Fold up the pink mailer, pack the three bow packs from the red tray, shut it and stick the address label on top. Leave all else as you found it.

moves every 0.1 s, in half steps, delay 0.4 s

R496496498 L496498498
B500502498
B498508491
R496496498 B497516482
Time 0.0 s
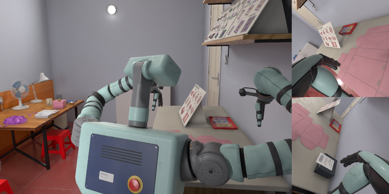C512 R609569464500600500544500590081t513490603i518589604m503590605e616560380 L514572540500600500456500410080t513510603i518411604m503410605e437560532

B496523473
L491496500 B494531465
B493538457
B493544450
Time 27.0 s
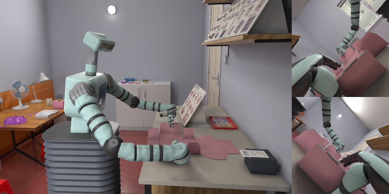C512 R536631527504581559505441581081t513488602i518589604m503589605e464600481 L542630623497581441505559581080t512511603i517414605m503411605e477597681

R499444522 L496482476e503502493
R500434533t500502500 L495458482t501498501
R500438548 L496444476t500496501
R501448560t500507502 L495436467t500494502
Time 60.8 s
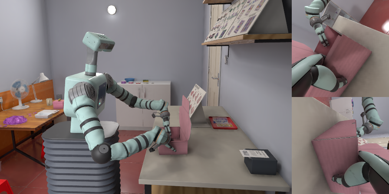C512 R538634545561579511504483599007t515536604i517555604m504557604e452606479 L536635606524597494498506600007t513462603i518443604m503442603e476597682

Lm500505499
hold
hold
L500496496497496477500t504483492i500509498m500502500e475524497
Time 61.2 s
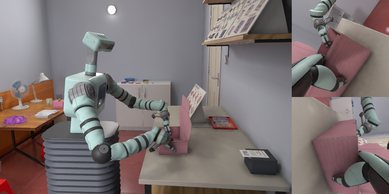C512 R538634545560579511504483599007t515537604i517555604m504557604e452606479 L536635606524596485498516599006t513461602i517443604m503442604e473599684

L501496494497494454500t503486494i500506499m500501500
L499494493498492446500t503489495i500504499
L501496494499492449500t501489496i500502500m500499500
L501506494500496467500t498490496i500501500
L500516496500498485500t496490496
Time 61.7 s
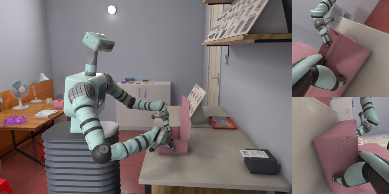C512 R538634545560579511504483599007t515537604i517555604m504557604e452606479 L536635606531594486497516599006t513461603i517443604m503442604e471601684

R501510503 L499520497503500493500t497488495
L501522498508502493500
hold
Lt498489496
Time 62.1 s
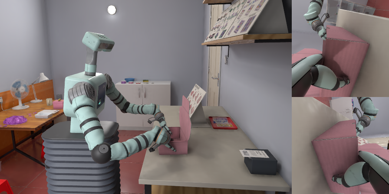C512 R538634545561579510504484599007t515537604i517555604m504557604e452606479 L538634606559580488497517599010t517465604i518444604m503441604e461608683

hold
Lt498490496i499500500
hold
hold
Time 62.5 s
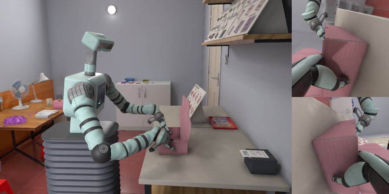C512 R538634545561579510504484599007t515536604i517555604m504557604e452606479 L537634606559580490497515599010t516464604i518444604m503441604e461608683

R503504508500494496500 L503510497
R502500510500490496500 L505502494500502491500i501500500
R500500496498498495500 L514500480498508490500
R497500477498508495500 L524500463498514490500
R493502462500516496500 L529502447499518493500e540498461
R489502451502520496500 L532502435501520494500e549496450
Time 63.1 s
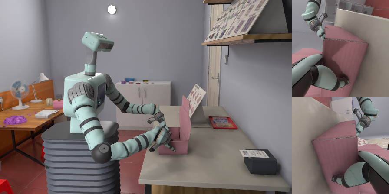C512 R538634545560579512502484599008t515535605i517555604m504556604e453606479 L537634605559580490497515599010t516465604i517443604m503441604e462608683

R488502448501522498500 L534500430501522494500e554492445
R490504449499522497500 L534502430500522496500e553490441
R492504450499522497500 L533502432500522496500e549490437
R493502453499520497500 L532502431500520496500
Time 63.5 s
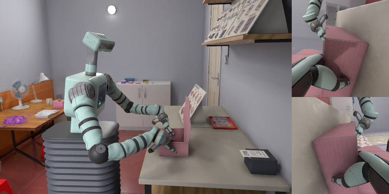C512 R538634539562579506510484598008t514534605i517554604m504556604e449605476 L543634598558579482509516598012t516466605i518443604m503441604e468606680

R492502455499520497500 L532502431500520496500
R492502455500520496500 L531502433500520496500
R495502463499518497500 L526502439500518496500
R497502472499514497500 L520502452500514496500
